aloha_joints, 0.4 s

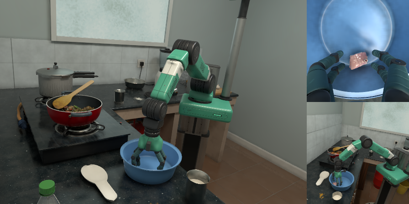R joints 17 56 82 0 43 -107, 608 -171 45, 0 0 -100, 0 100 0, 70, tips 18 -43 147, 18 43 146, -18 42 146, -18 -42 146. Torso joints 838. Camera 1416 -43 590, -94 -16 -31, -20 97 11
[0.302, 0.978, 1.423, -0.004, 0.742, -1.870, 0.55, 0.018, -0.043, 0.147, 0.018, 0.043, 0.146, -0.018, 0.042, 0.146, -0.018, -0.042, 0.146, 0.838]

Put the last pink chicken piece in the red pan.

[0.302, 1.013, 1.422, -0.004, 0.706, -1.871, 0.55, 0.018, -0.042, 0.146, 0.018, 0.043, 0.146, -0.018, 0.043, 0.146, -0.018, -0.043, 0.146, 0.838]
